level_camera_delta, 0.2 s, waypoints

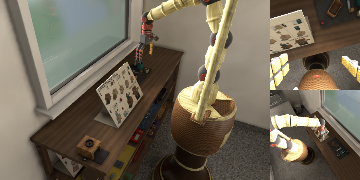R 97 673 1353, 0 100 0, 61 0 79, 132. Base. Camera 1823, 2 58 81, 100 -4 0

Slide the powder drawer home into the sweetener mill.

R500500500
